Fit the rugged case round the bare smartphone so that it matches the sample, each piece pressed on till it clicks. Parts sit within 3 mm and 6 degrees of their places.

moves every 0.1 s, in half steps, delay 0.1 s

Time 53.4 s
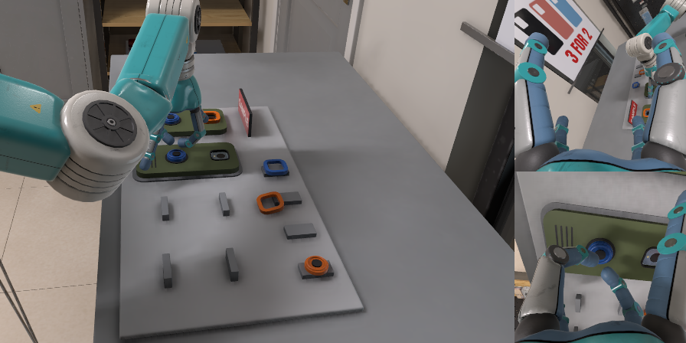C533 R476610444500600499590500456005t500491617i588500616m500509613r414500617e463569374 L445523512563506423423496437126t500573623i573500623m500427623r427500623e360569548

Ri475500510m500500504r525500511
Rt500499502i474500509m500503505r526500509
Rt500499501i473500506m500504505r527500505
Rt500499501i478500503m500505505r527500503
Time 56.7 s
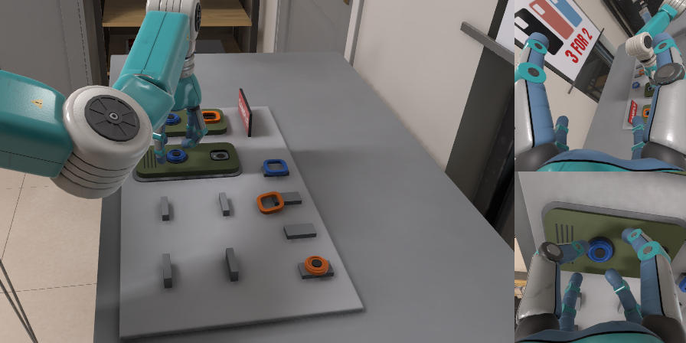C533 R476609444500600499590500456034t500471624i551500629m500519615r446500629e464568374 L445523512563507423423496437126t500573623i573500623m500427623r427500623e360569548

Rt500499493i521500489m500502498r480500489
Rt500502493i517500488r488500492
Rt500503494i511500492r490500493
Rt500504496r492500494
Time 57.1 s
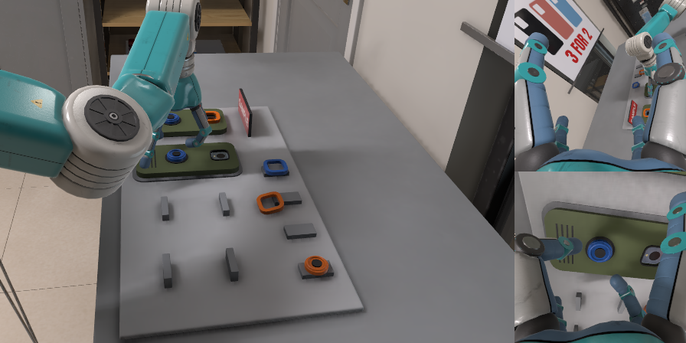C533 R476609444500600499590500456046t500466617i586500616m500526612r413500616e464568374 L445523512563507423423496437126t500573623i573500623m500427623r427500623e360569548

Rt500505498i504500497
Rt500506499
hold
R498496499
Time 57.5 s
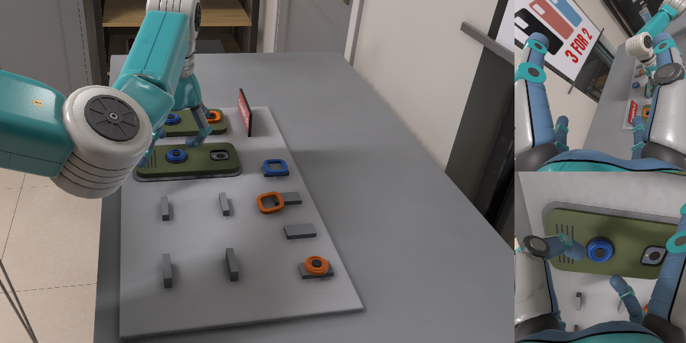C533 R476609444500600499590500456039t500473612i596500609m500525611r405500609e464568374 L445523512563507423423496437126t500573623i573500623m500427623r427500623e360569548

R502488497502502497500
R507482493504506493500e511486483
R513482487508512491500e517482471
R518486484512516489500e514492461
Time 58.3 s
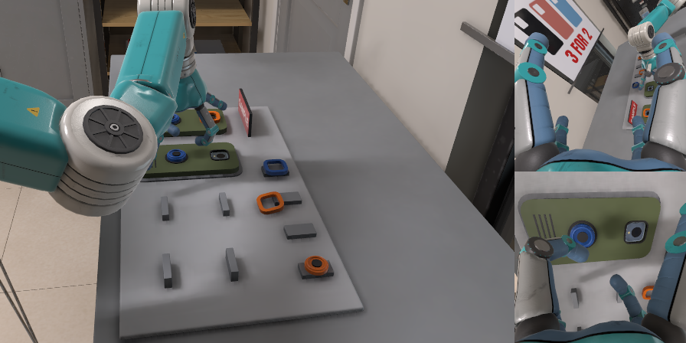C533 R482605439513599511581496442037t500475611i596500609m500525611r405500610e467567363 L445523512563506422423496437126t500573623i573500623m500427623r427500623e360569548

R526490476517524482500
R526490476520524482500
R526490476520524482500
R525490478517522482500
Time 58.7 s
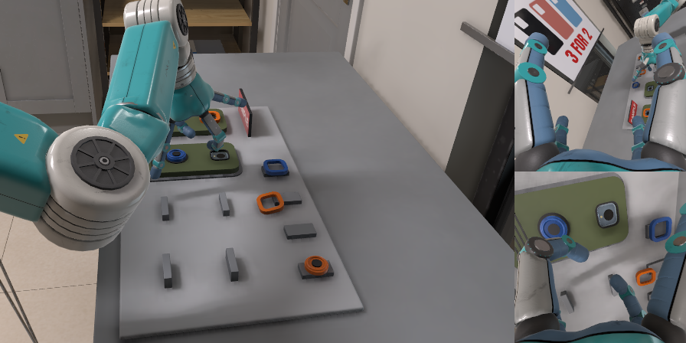C533 R487603435527594519571494430037t500475611i596500609m500525611r405500610e467570354 L445523512563506422423496437126t500573623i573500623m500427623r427500623e360569548

R522490481515520486500e489520473
R518492484513516487500
R513496487508512491500
R508494491504508493500
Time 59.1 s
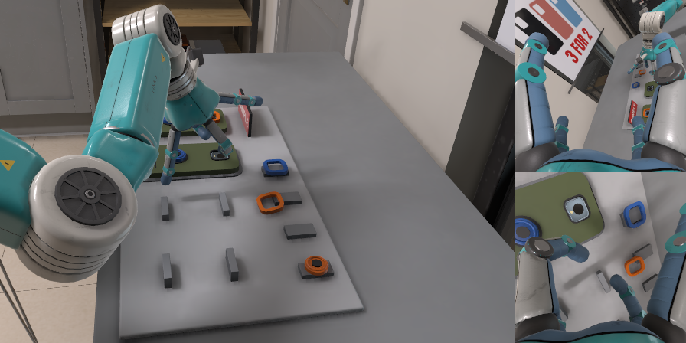C533 R493602431542587525557496418037t500475611i596500609m500525611r405500610e465574347 L445523512563506422423496437126t500573623i573500623m500427623r427500623e360570548

R502496497502504497500
hold
hold
Rt500501503i498500501m500493503r501500500
Rt500502505i489500508m500497505r510500507
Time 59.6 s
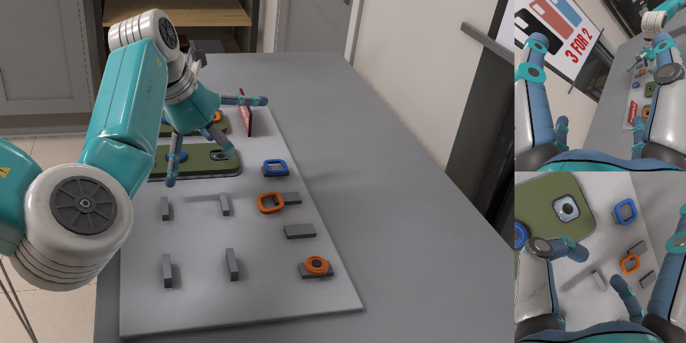C533 R495601430546585526554497416037t500475611i596500609m500525611r405500610e464574346 L445523512563506423423496437126t500573623i573500623m500427623r427500623e360569548

Ri481500513m500499505r511500508
Rt500500503i480500512m500504505r513500508
Rt500499502m500506505r525500512
Rt500499502m500506505r525500510
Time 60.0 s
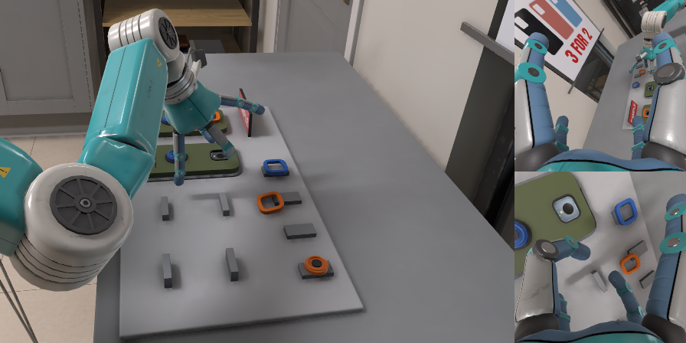C533 R494601430546585526554497416034t500477616i581500620m500524617r419500620e464574346 L445523512563507423423496437126t500573623i573500623m500427623r427500623e360569548

Rm500506504r526500508
Rt500498502r527500505
Rt500497503r527500502
Rt500494504r527500500
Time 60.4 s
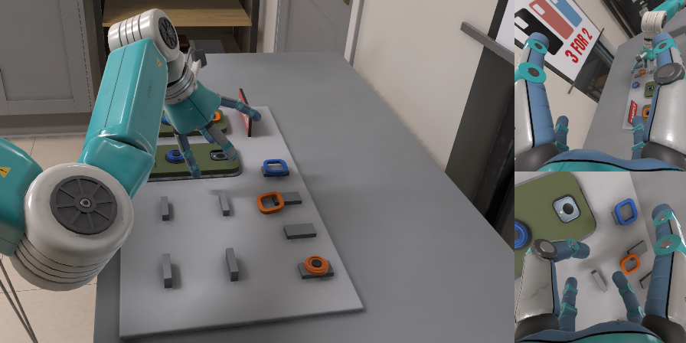C533 R494601430546585526554497416042t500476619i573500623m500531623r449500631e464574346 L445523512563507423423496437126t500573623i573500623m500427623r427500623e360569548

Rt500494503r527500497
Rt500496502r526500494
R501496498r526500492
R507492493502504497500r525500489
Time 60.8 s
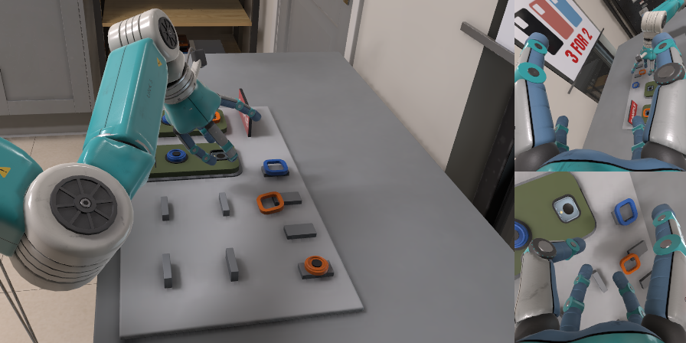C533 R494601430546585526554497416049t500469623i573500623m500531623r481500630e464574346 L445523512563507423423496437126t500573623i573500623m500427623r427500623e360569548

R515492486506508495500r519500489
R523500480510512492500r513500491
R530508474512514489500r509500492
R532512474511514488500r507500492
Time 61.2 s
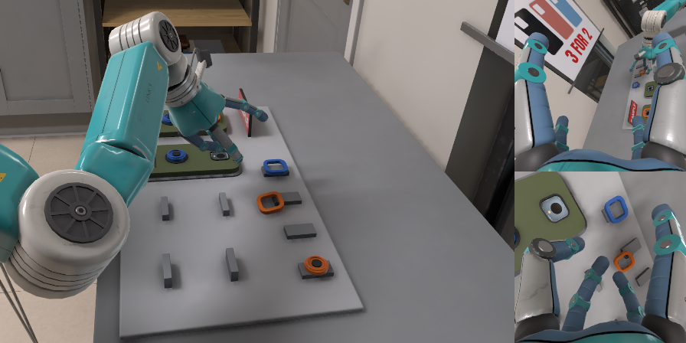C533 R497600428549583526550498414049t500469623i573500623m500531623r505500619e463575343 L445523512563506423423496437126t500573623i573500623m500427623r427500623e360569548

R532514474511514488500r505500493
R534514472511516488500r504500493
R534514472513516487500r503500493e486512474
R532514474513516487500r503500493e485514475
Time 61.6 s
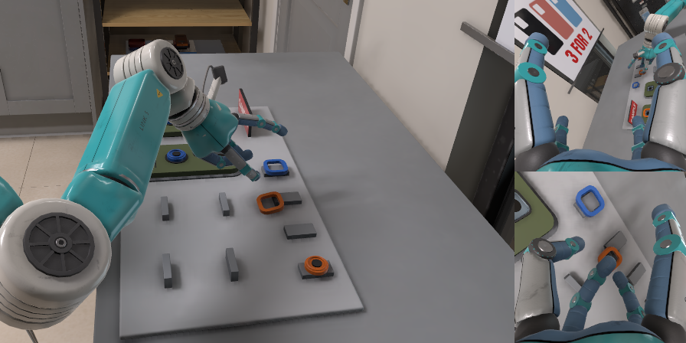C533 R505604421560575527539502408049t500468623i573500623m500531623r513500609e460579337 L445523512563506423423496437126t500573623i573500623m500427623r427500623e360570548

R530512477512514489500r503500492e477524484
R525510481508510491500r502500492e476528493
R517506485504508493500r502500492e481524497
Rr501500492
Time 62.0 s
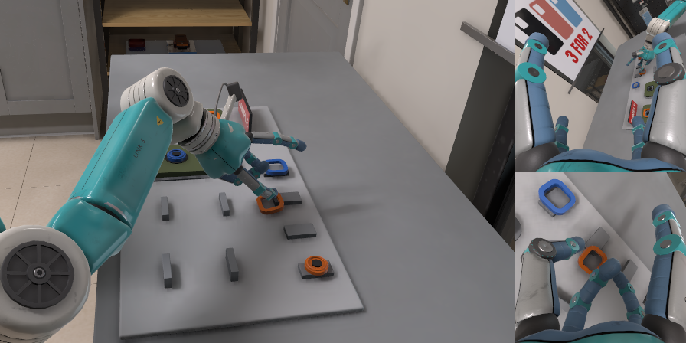C533 R512607416568568527530507405049t500468623i573500623m500531623r517500599e456583334 L445523512563507423423496437126t500573623i573500623m500427623r427500623e360569548

R501498498r501500492
Rr500500492
Rr500500492
R498500499502500501500r500500497
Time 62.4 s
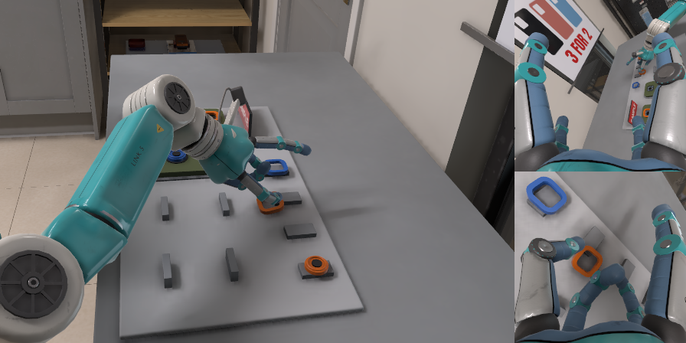C533 R514608416570567526528507404049t500468623i573500623m500531623r518500591e455584334 L445523512563506423423496437126t500573623i573500623m500427623r427500623e360570548

R497518501502502504500r500500497
R497538501503504507500r500500497e479526510
R497540501503502507500e472534513
R497530501r500500497e478524507
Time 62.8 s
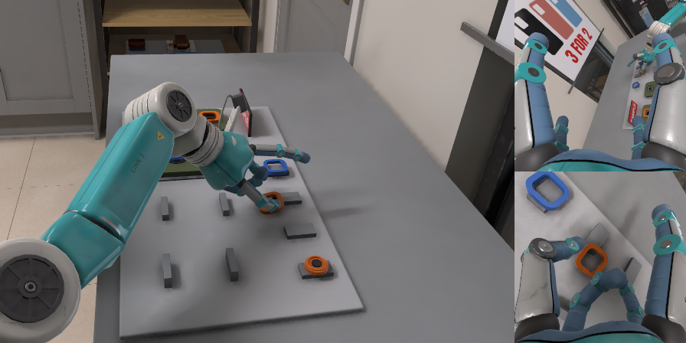C533 R513612416568568526527509404049t500468623i573500623m500531623r518500584e453587335 L445523512563507423423496437126t500573623i573500623m500427623r427500623e360569548

R500516500r499500497e491510503
hold
R498498499r499500497
Rm500501501
Rt500508500r500500499
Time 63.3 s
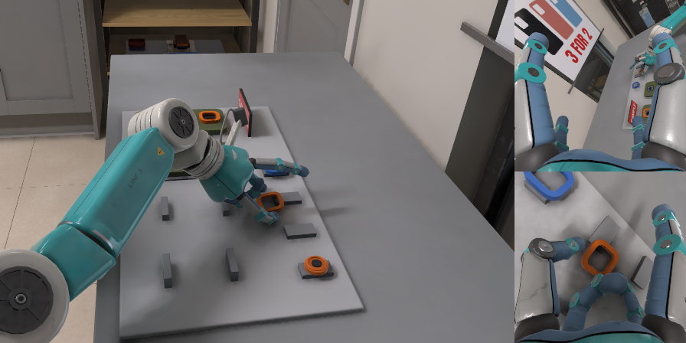C533 R513616416567569526527510404049t500468623i573500623m500531623r517500579e450590336 L445523512563507423423496437126t500573623i573500623m500427623r427500623e360569548

Rm500496501
Rm500496501
Rm500496501
Rt500501500m500496501
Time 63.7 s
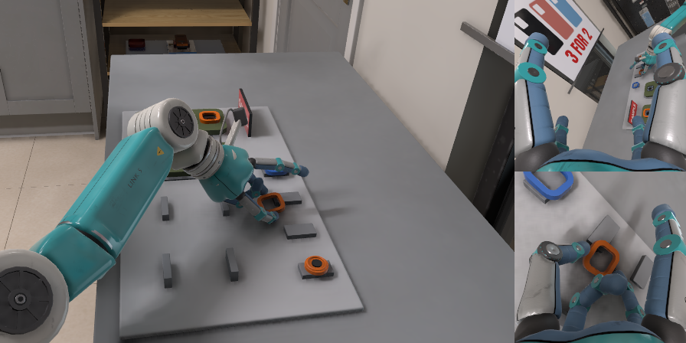C533 R513616416567569526527510404041t500476623i573500623m500530624r517500579e450590336 L445523512563506423423496437126t500573623i573500623m500427623r427500623e360569548

Rm500496501
Rm500495500
hold
hold
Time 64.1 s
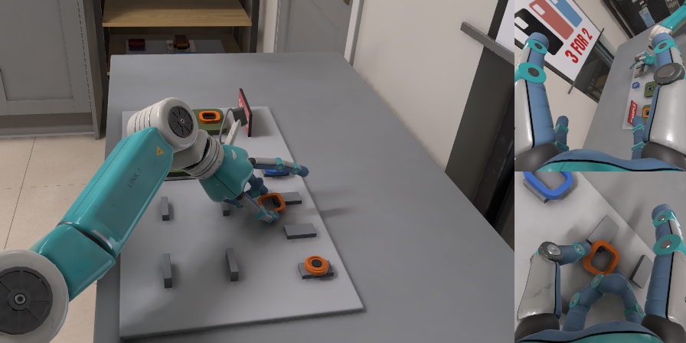C533 R513616415568569526526510404038t500476623i573500623m500528625r517500579e450590336 L445523512563506423423496437126t500573623i573500623m500427623r427500623e360569548

hold
R499492502
R499482502
R499468502500500500500t500501500m500497500
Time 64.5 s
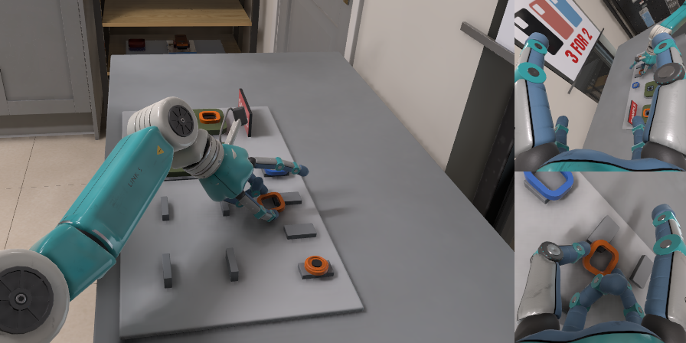C533 R513616416567569526527510404037t500476623i573500623m500527625r517500579e450590336 L445523512563506423423496437126t500573623i573500623m500427623r427500623e360569548

R494460505t500502500m500497500
R482466526497502505500t500503500m500496500
R465480551493502507500
R452492571490504510500t500504499e513498577
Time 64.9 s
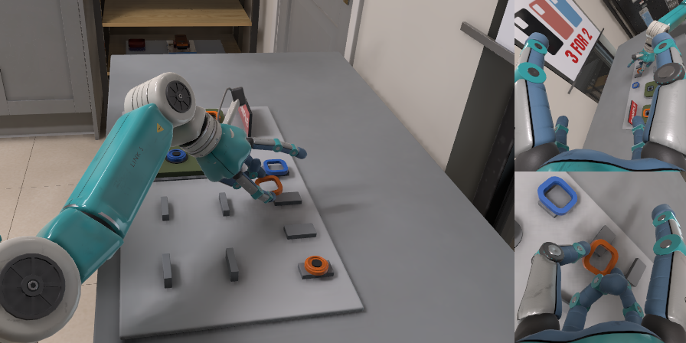C533 R511609420566571524525509404036t500476624i573500623m500526626r517500579e452589339 L445523511563507423423496437126t500573623i573500623m500427623r427500623e360569548

R447498578489506512500t500504498e510494589
R446500579489506512500e502494593
R446500577489504512500e494492590
R452500567490504510500e492490579
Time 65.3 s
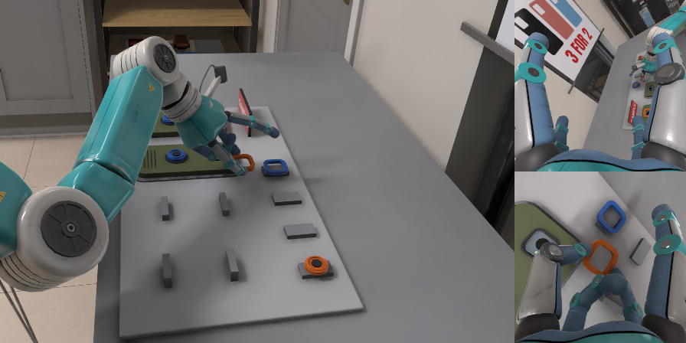C533 R500610436560578516521503402035t500478623i573500623m500526626r517500579e454588357 L445523512563507423423496437126t500573623i573500623m500427623r427500623e360569548

R461498553493504507500
R472498537494502505500
R481498524
R489498512499500502500
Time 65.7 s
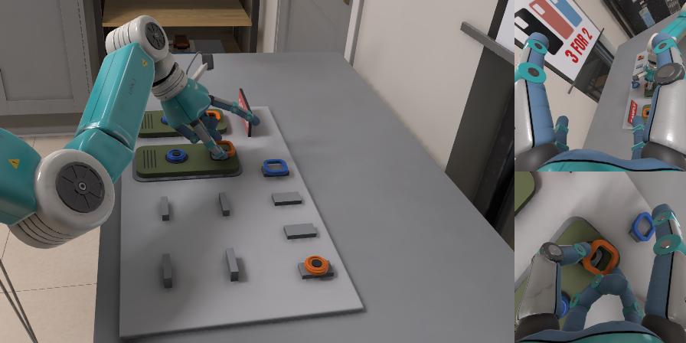C533 R492610447556582510519499402035t500478623i573500623m500527626r517500579e452586371 L445523512563506423423496437126t500573623i573500623m500427623r427500623e360569548

hold
hold
hold
R498502499500504500500
R498506499501508498500
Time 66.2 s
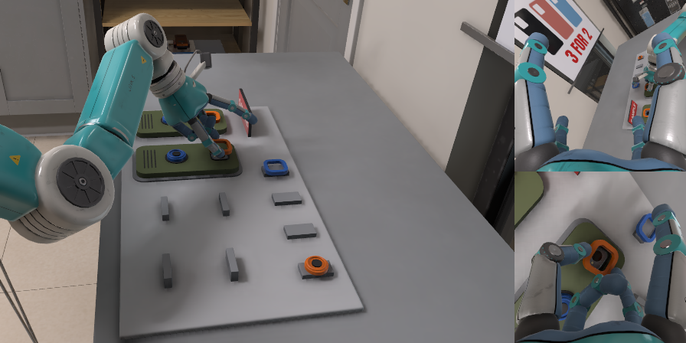C533 R492610448556582510519499402035t500478623i573500623m500527626r517500579e452585373 L445523512563506423423496437126t500573623i573500623m500427623r427500623e360569548

R498510499501508498500
R499512497500506500500e488512504
R499510497e485514504
R498506499e486512503
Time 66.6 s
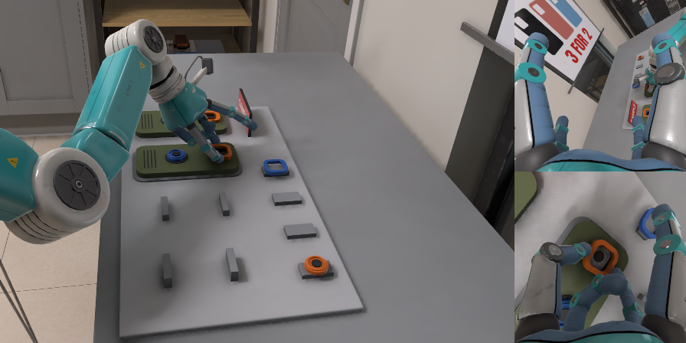C533 R492613447557582507514499401035t500478623i573500623m500526626r517500579e450587374 L445523512563506423423496437126t500573623i573500623m500427623r427500623e360570548

Re492508502
Rt500499500
Rt500498500
hold
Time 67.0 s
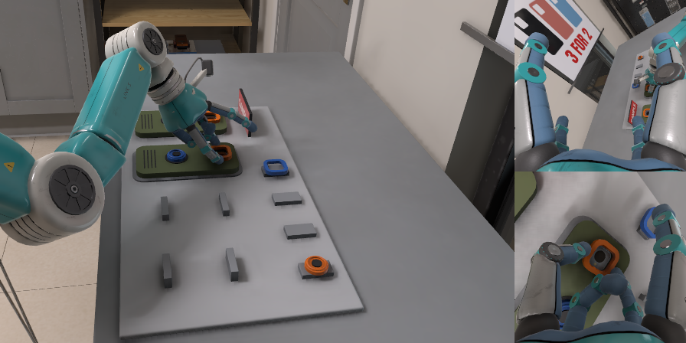C533 R492613447557582507514499401036t500476623i573500623m500526626r517500579e448589375 L445523512563506423423496437126t500573623i573500623m500427623r427500623e360570548

hold
Rt500492500m500505500
Rt500492500m500506500
Rt500491500
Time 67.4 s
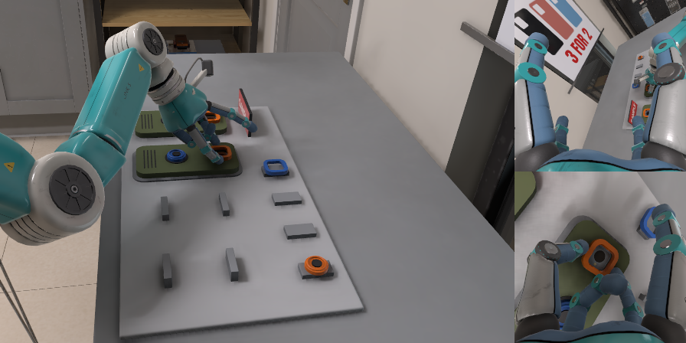C533 R492613447557582507514499401041t500471623i573500623m500526625r517500579e448589375 L445523512563506423423496437126t500573623i573500623m500427623r427500623e360570548

Rt500498500m500507501
Rt500501500m500508502
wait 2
Rt500501500
Rm500505501
Rm500504501
Rm500503501
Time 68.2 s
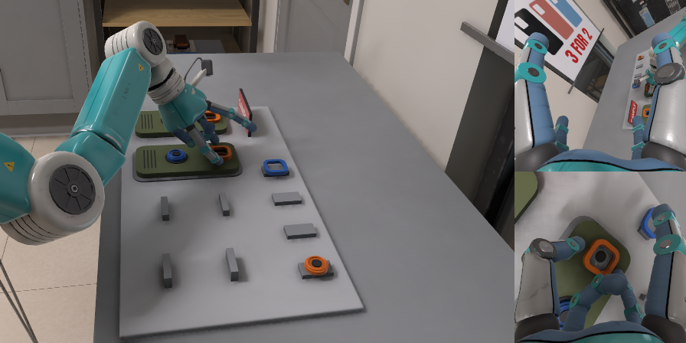C533 R491613447557582507514499401047t500469623i573500623m500530626r517500579e448588375 L445523512563506423423496437126t500573623i573500623m500427623r427500623e360570548

hold
Rm500502501
R501492498m500501501
R502484497
R501484498
Rm500501499
Rm500503499
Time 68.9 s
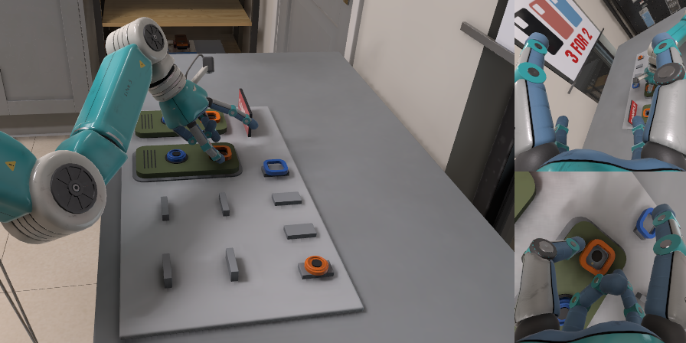C533 R492612447557582507514499401049t500469623i573500623m500531627r517500579e449588375 L445523512563506423423496437126t500573623i573500623m500427623r427500623e360570548

Rm500504499
Rm500503499
R498494499m500501499
R499490497
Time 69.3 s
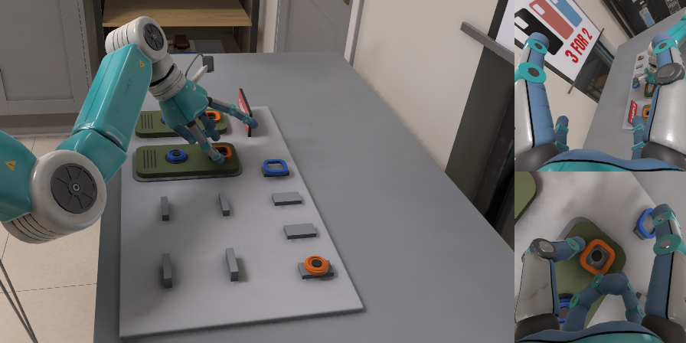C533 R492611447557582507514499401051t500469623i573500623m500533626r517500579e449588375 L445523512563506423423496437126t500573623i573500623m500427623r427500623e360570548

Rm500499499
Rm500498499
Rm500498499
Rm500499499
Rt500508500m500493499
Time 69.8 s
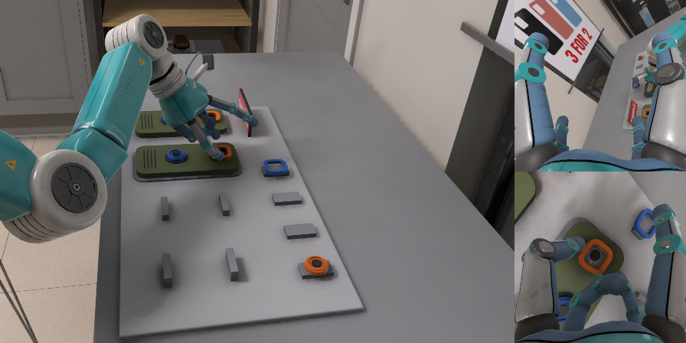C533 R492610447557582507514499401050t500469623i573500623m500532624r517500579e449588375 L445523512563506423423496437126t500573623i573500623m500427623r427500623e360570548

Rt500507501m500496501
Rt500508501m500496501
Rt500508500m500495501
Rt500506499m500494499
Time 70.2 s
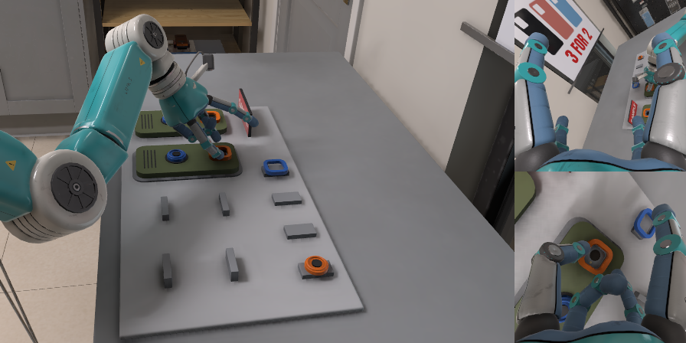C533 R492610447557582507514499401037t500477624i573500623m500528624r517500579e449588375 L445523512563506423423496437126t500573623i573500623m500427623r427500623e360570548

Rm500493499
Rm500493499
hold
hold
